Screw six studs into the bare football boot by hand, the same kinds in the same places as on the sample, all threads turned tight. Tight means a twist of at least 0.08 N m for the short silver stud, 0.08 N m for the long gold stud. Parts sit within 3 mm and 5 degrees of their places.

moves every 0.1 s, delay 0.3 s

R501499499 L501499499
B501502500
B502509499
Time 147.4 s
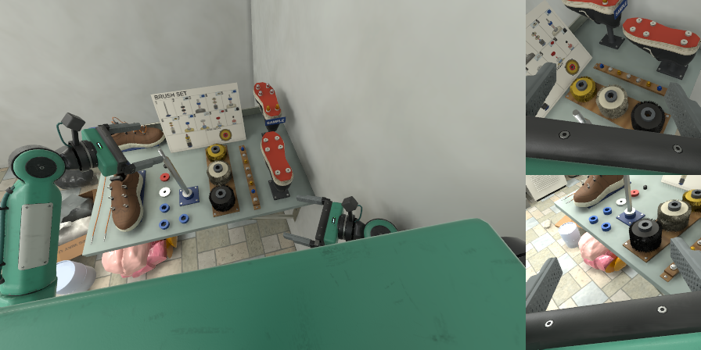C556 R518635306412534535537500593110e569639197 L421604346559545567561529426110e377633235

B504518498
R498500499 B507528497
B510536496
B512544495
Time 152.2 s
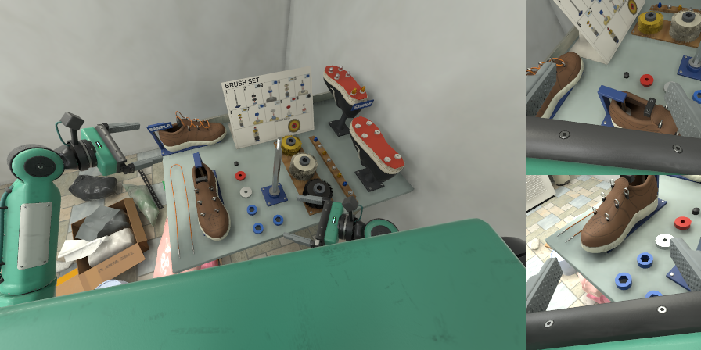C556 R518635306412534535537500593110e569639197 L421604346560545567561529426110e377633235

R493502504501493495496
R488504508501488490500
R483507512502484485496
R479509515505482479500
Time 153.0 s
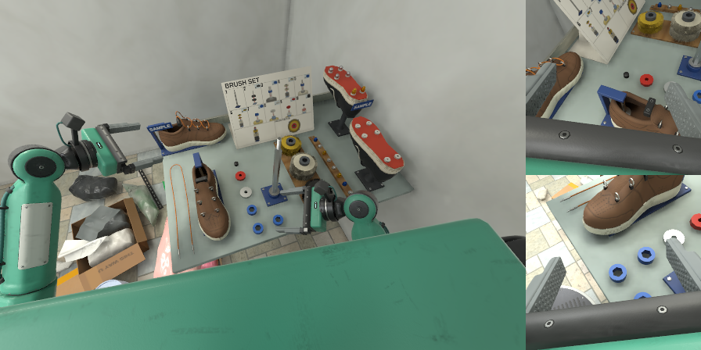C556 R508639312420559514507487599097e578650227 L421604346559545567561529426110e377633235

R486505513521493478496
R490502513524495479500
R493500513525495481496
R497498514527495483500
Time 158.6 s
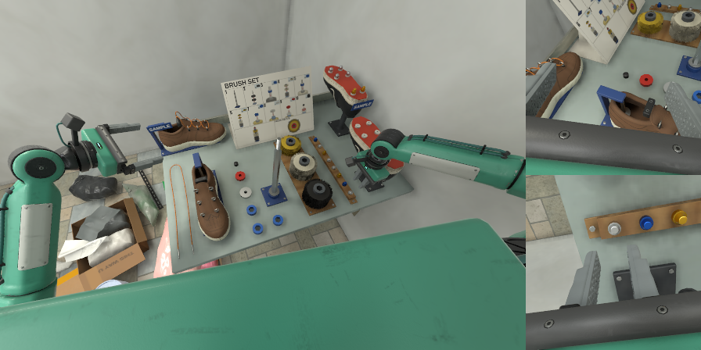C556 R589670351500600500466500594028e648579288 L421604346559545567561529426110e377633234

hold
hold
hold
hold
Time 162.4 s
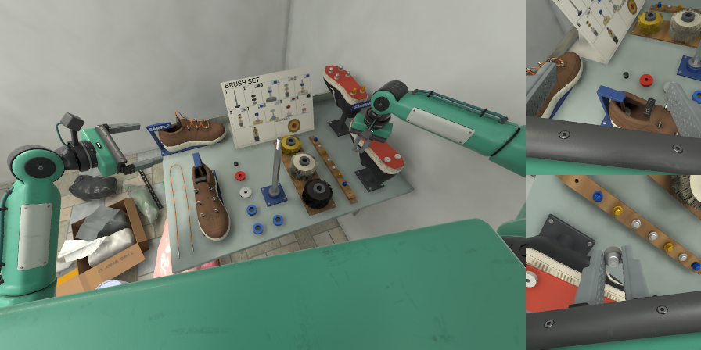C556 R583638374500600500402500522017e642575301 L421604346559545567561529426110e377633234

R517498529501439499500
R520499522501438499500
R522499514501438499500
R524499510501438499500
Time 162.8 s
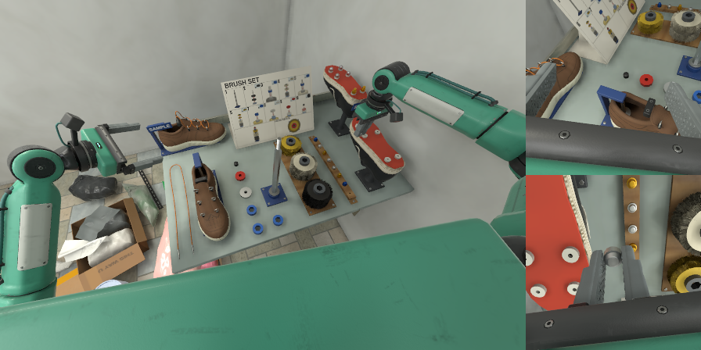C556 R589636389500600499421499439017e637574308 L421604346559545567561529426110e377633234

R525499508501438499500e501493501
R524499507500438499500
R524498507500439499500
R523499507500438499500
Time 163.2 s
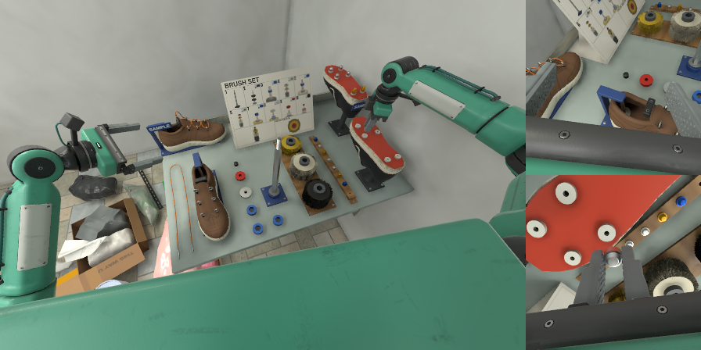C556 R598636394500600500498500400017e637573309 L421604346559545567561529426110e377633234

R522499507501438499500
R519500505501438499500
R514501503500438499500e498497503
R509502502500442499500e497498505
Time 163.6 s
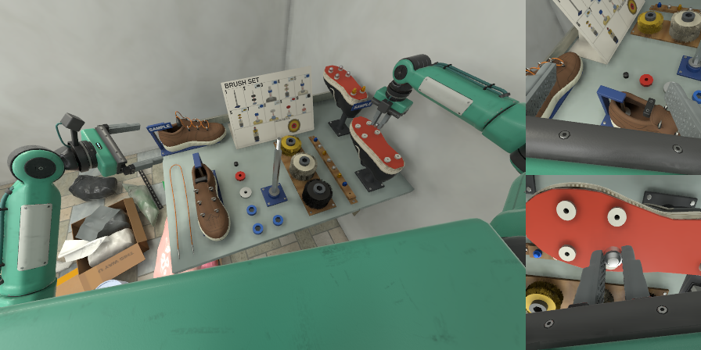C556 R608636398500600500576500436017e637572309 L421604346559545567561529426110e377633234

R504501501500463500500e498499502
R501500499500486500500
hold
hold
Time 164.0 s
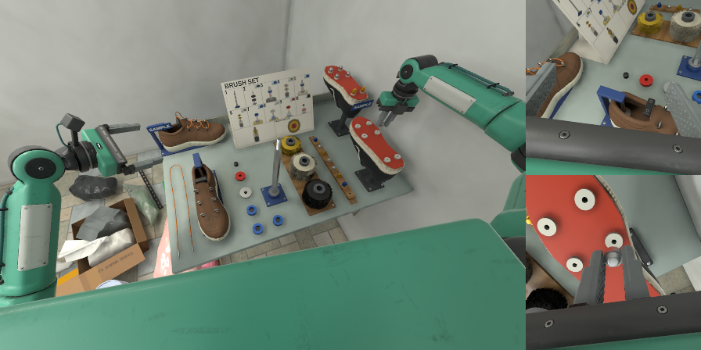C556 R612637399500600500600500505017e637571309 L421604346559545567561529426110e377633234

R499499499
hold
R498499499
hold
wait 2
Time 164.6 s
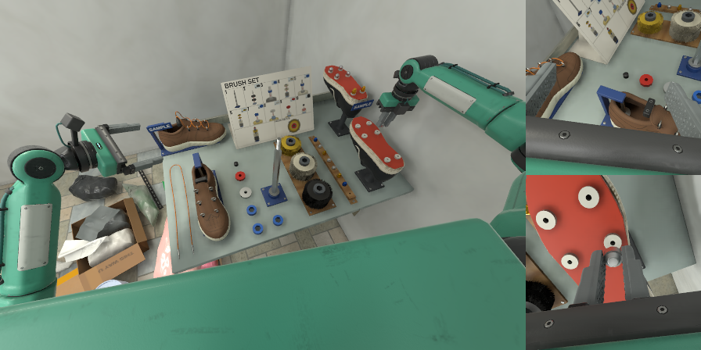C556 R612637399500600500600500507017e637571309 L421604346559545567561529426110e377633234

R499505498
R499511497
R499513498
R500510499
R500507499
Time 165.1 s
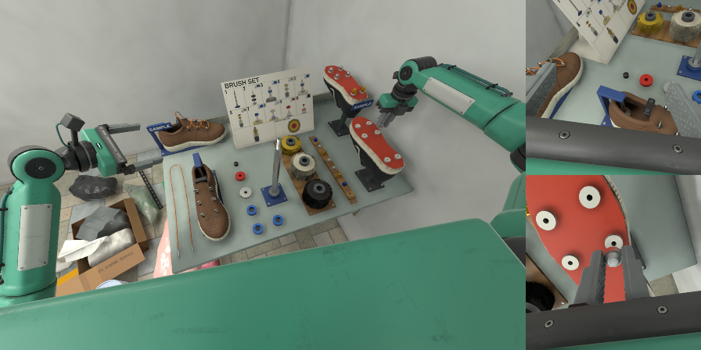C556 R612640399500600500600500507017e637572309 L421604346559545567561529426110e377633234

R499504498
R499503498
R500503499
hold
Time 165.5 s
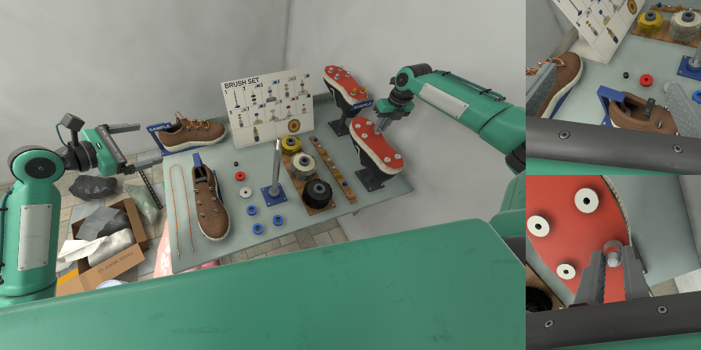C556 R612644399500600500600500507017e636573309 L421604346559545567561529426110e377633234

hold
hold
R499499499500524500500
R499500499500549501500
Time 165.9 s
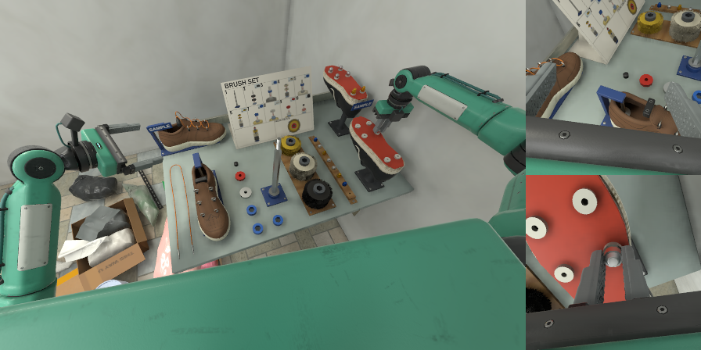C556 R612645399500600500600500507017e636574309 L421604346559545567561529426110e377633234

R499500499501561501500e499501501
R499500499501562500500
R499500499500563501500
R499500499500563501500
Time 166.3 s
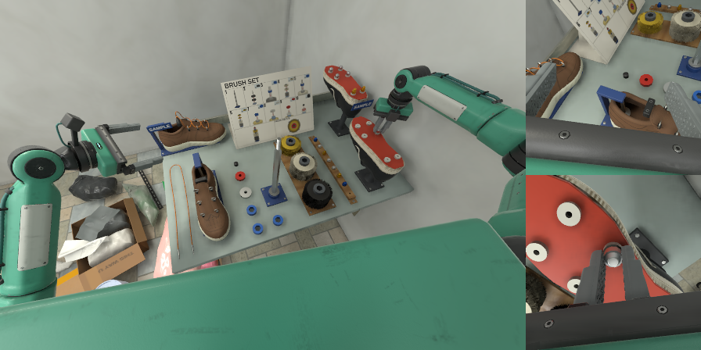C556 R612645399500600500588500453017e636574309 L421604346559545567561529426110e377633234

R499500498500562501500
R499500498501562501500e499501502
R499500498501562501500
R499500498500562501500
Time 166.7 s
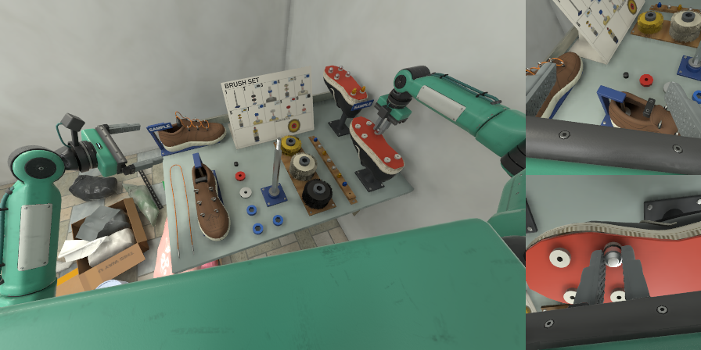C556 R612645399500600500518500402017e635576309 L421604346559545567561529426110e377633234

R499500498500562501500
R499500498500563501500
R499500498500563501500e498502502
R499500498500562501500
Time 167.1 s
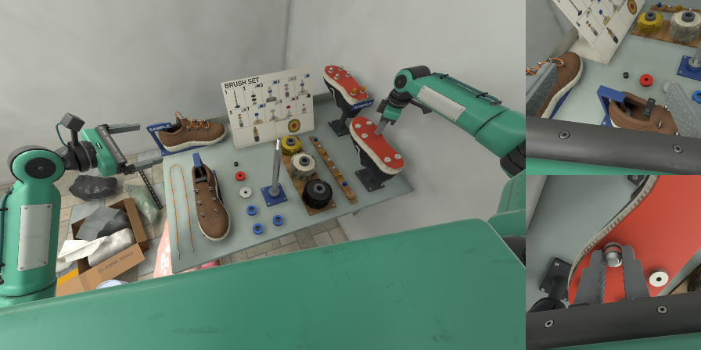C556 R612645399500600500435500424017e635576309 L421604346559545567561529426110e377633234

R498500498500562501500
R498500498500562501500
R498500498500562501500e497503502
R498500498500562501500
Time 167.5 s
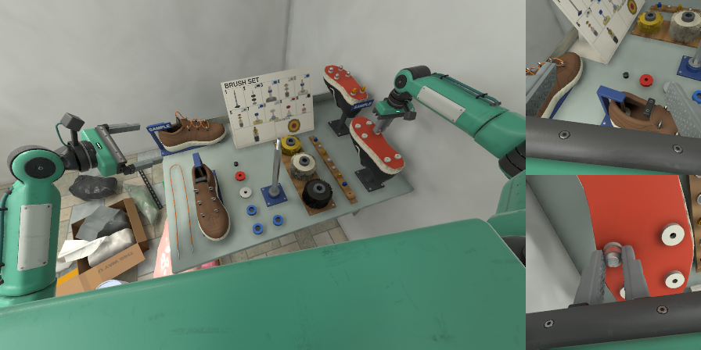C556 R612645399500600500400500504017e635577309 L421604346559545567561529426110e377633234

R498500498500563501500
R498500498500562502500
R498499498501562502500e499502501
R498498498501562501500
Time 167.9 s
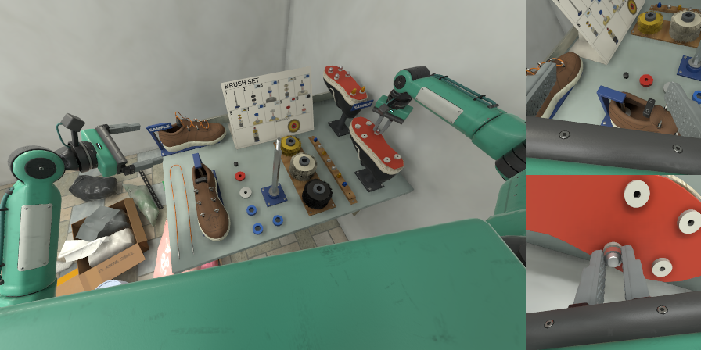C556 R612645399501600500441501581017e635579309 L421604346559545567561529426110e377633234

R498497499501563501500
R498496499501563501500
R498496499501562501500e498502502
R499496499501558501500e499501501
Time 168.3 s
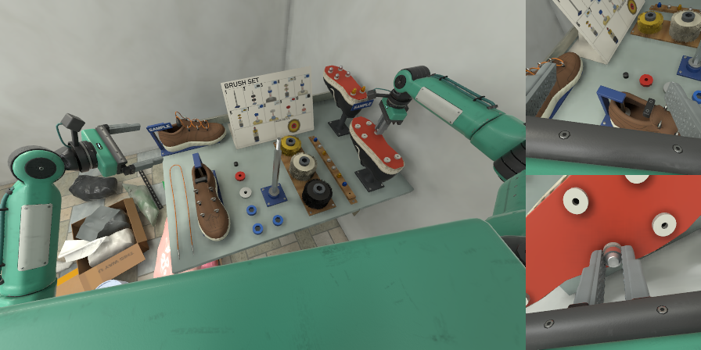C556 R612645399501600500526500597017e635580308 L421604346559545567561529426110e377633234

R499496499501537501500
R499496499501515500500
hold
hold
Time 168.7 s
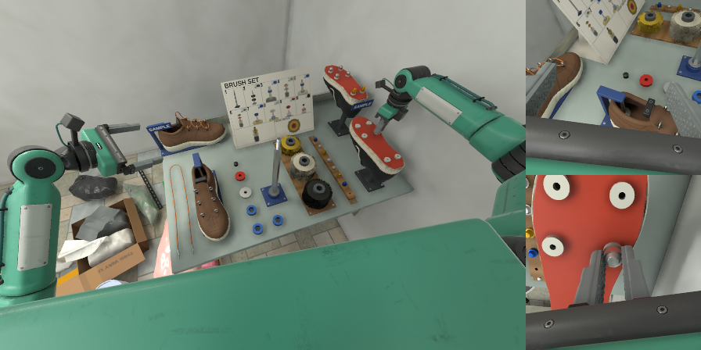C556 R612645399500600500585500552017e635580308 L421604346559545567561529426110e377633234

R499496499500500500510
hold
hold
hold
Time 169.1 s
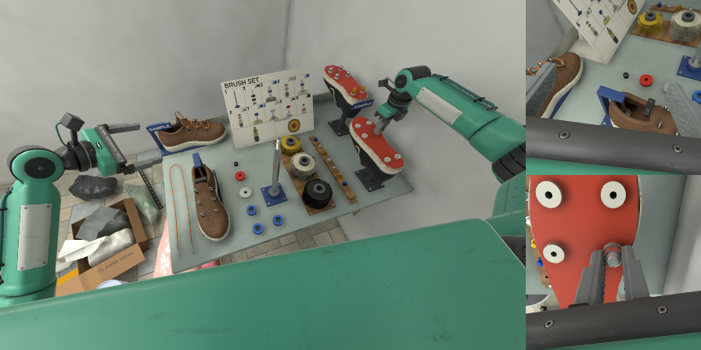C556 R612645399500600499587500550023e634580308 L421604346559545567561529426110e376633234

R500500499501496500500
R500501499500475499500
R499502498500452499500
R499501498500440499500
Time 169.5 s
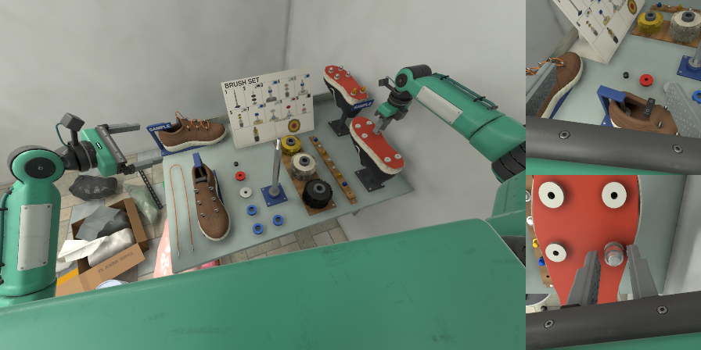C556 R612644399500600500586500552027e635580308 L421604346559545567561529426110e377633234

R500500498500438500500e500496501
R499499499500438500500
R499498499500438499500
R499498499500438499500
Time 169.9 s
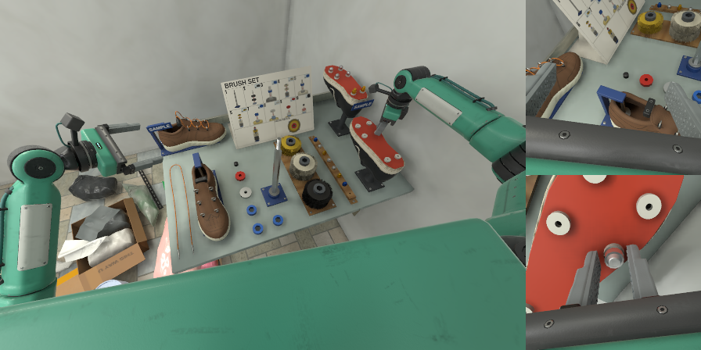C556 R612645399500600500525500597027e635579308 L421604346559545567561529426110e377633234

R499498499500438499500e499496503
R499499499500437499500
R500499499500437499500
R499499498499438500500
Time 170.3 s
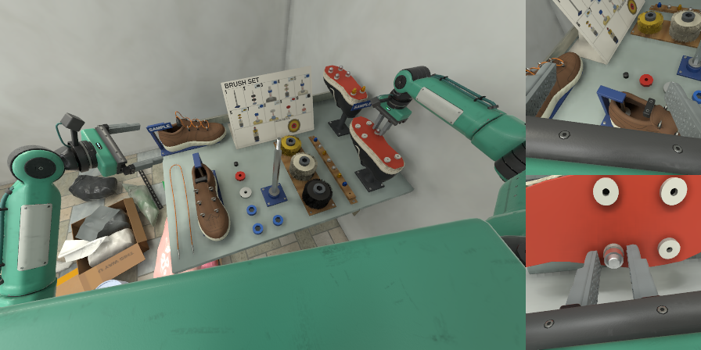C556 R612645399500600500441500581027e635578308 L421604346559545567561529426110e377633234

R499499499500438500500
R499499499500438499500e499496502
R500499499500438499500
R500498499500437499500
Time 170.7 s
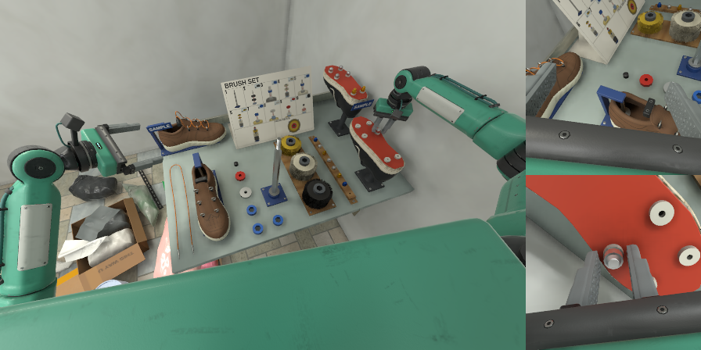C556 R612645399500600500400500504027e635578309 L421604346559545567561529426110e377633234

R499499499500437499500
R499498499500438499500
R499498499500438499500e499496502
R500498498500438499500
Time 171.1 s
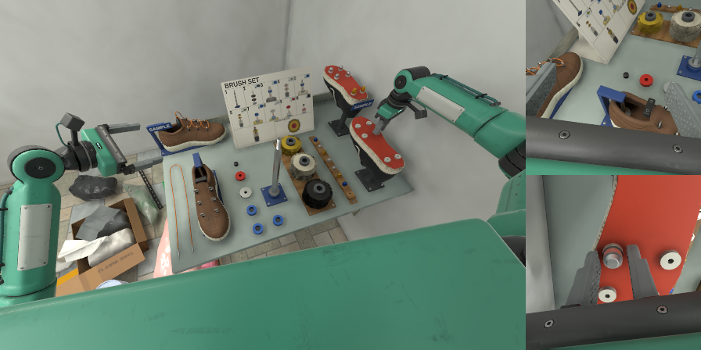C556 R612645399500600500435500424027e635576309 L421604346559545567561529426110e377633234

R500498498500438499500
R500499498500438500500
R500499499500437500500
R500499499500437499500e498498503
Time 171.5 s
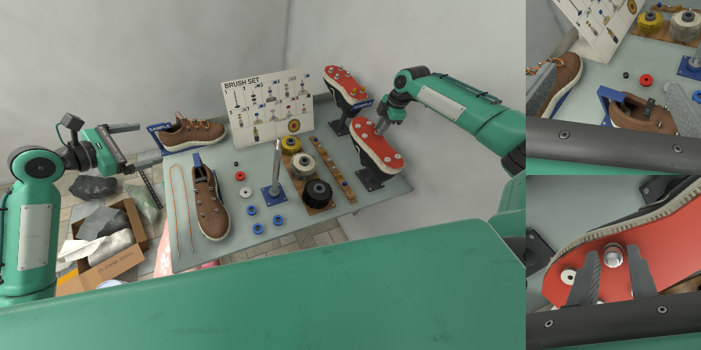C556 R612645399500600500518500402027e636575309 L421604346559545567561529426110e377633234

R499499499500438499500
R499499499500438499500
R499498499500442500473e499497501
R499498499501463500500
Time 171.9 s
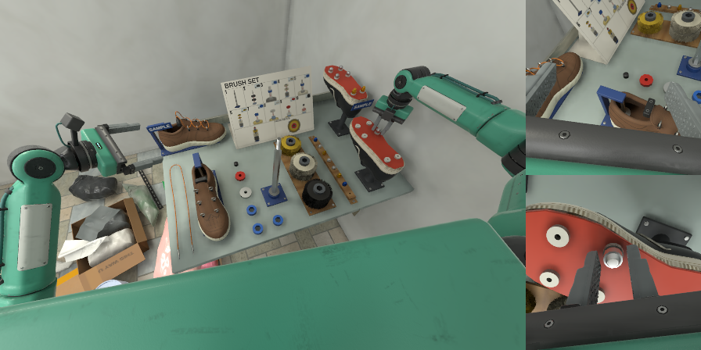C556 R612645399500600500588500453027e636575309 L421604346559545567561529426110e377633234

R500498499501485500500
hold
R499499499500504500500
R499499499500526500500
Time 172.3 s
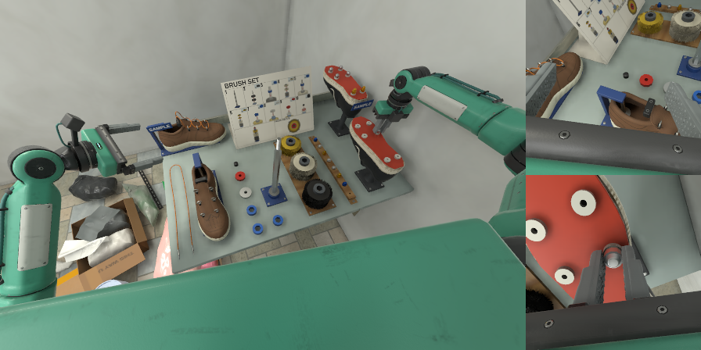C556 R612645399500600500600500508018e636574309 L421604346559545567561529426110e377633234

R499499499500548501500
R499499499500560501500
R499499499500562501500e498501502
R499499499500562501500
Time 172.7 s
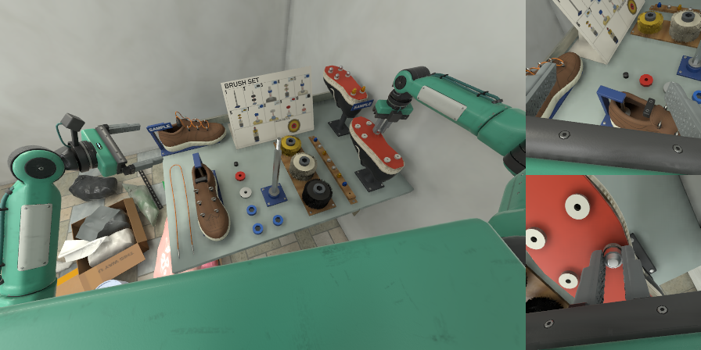C556 R612645399500600500596500473018e636574309 L421604346559545567561529426110e377633234

R499499499500562501500
R499499499501562501500
R499499499501563501500
R499499498500563501500e498502502
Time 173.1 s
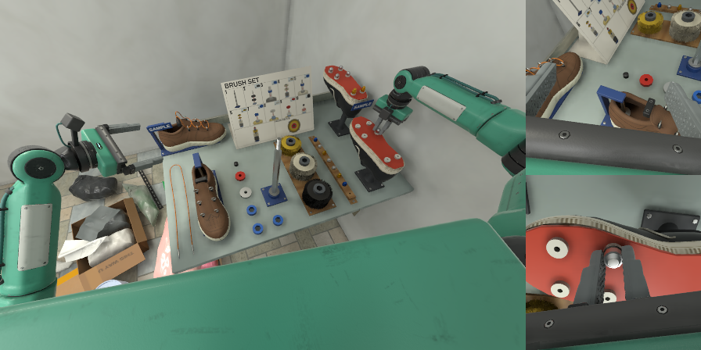C556 R612645399500600500540500408018e635575309 L421604346559545567561529426110e377633234

R499499498500562501500
R499499498500562501500
R499499498500562501500
R499499498500563501500e498501502
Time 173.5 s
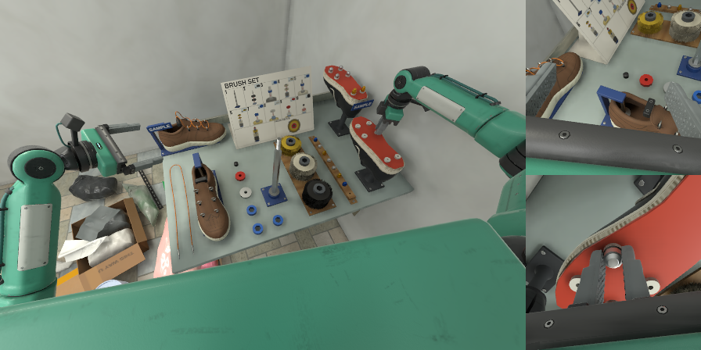C556 R612645399500600500453500412018e635576309 L421604346559545567561529426110e377633234

R499499498500563501500
R499499498500562501500
R499499498500562501500
R499499498500562501500
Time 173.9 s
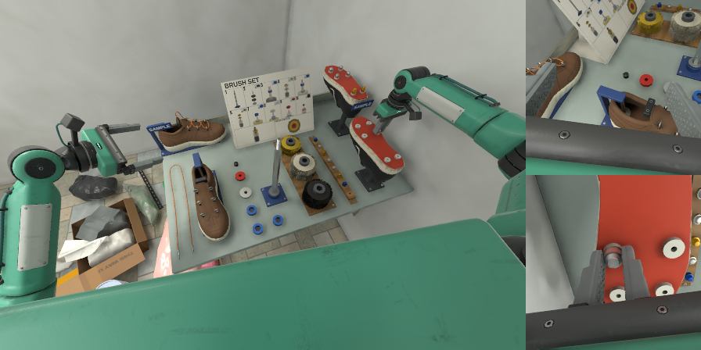C556 R612646399500600500402500482018e635577309 L421604346559545567561529426110e377633234

R499499498500562501500e498501502
R499499498501562501500
R499499498501563501500
R499499498501563501500
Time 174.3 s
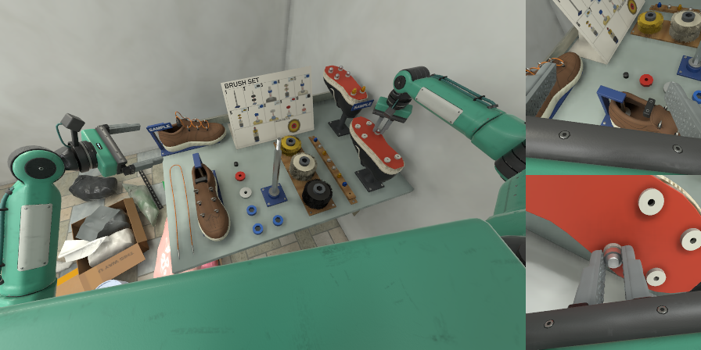C556 R612646399501600500424501565018e635578309 L421604346559545567561529426110e377633234

R499498498501562502500
R499498498501562502500e499502501
R499498498500562501500
R499498498500563501500
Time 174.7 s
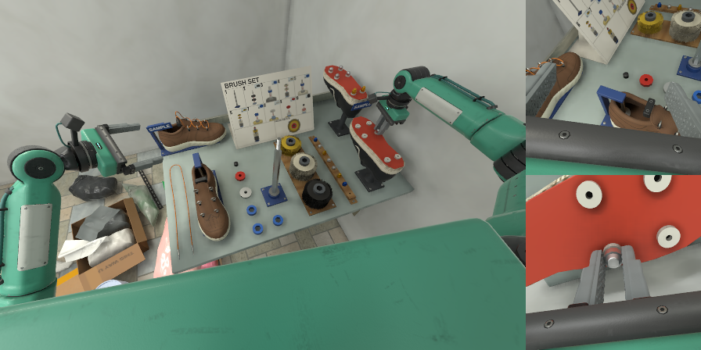C556 R612645399500600500504500600018e635580308 L421604346559545567561529426110e377633234

R499498498500559501500
R499498498500537500500
R499498499500514500500
hold
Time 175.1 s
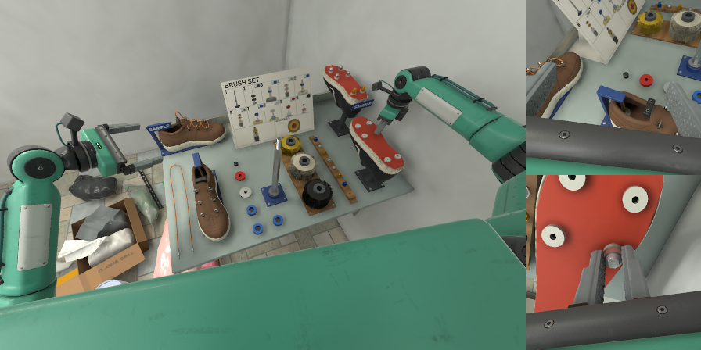C556 R612645399500600500580500561018e635581308 L421604346559545567561529426110e377633234

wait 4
R499497498
hold
hold
hold
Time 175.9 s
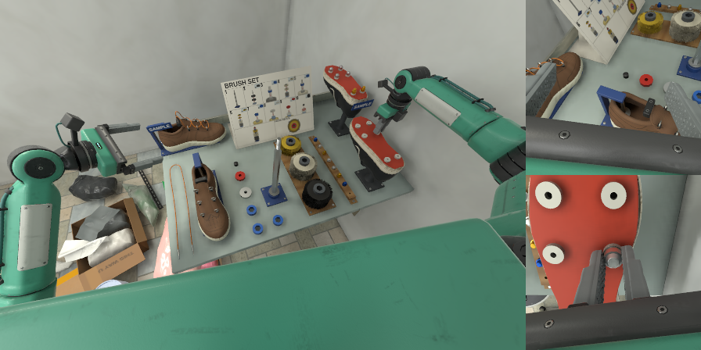C556 R612645399500600500586500550018e634581308 L421604346559545567561529426110e377633234

R499497499500500500510
R499497499500500500509
hold
hold
R500500499500487500500e499497502
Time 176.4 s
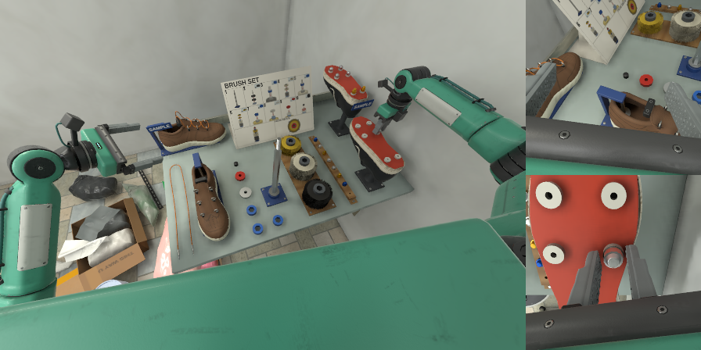C556 R612645399500600500586500550027e634581308 L421604346559545567561529426110e377633234

R500500499500463500500
R500499499500445499500
R499498498500439499500
R499498498500438499500e500496501
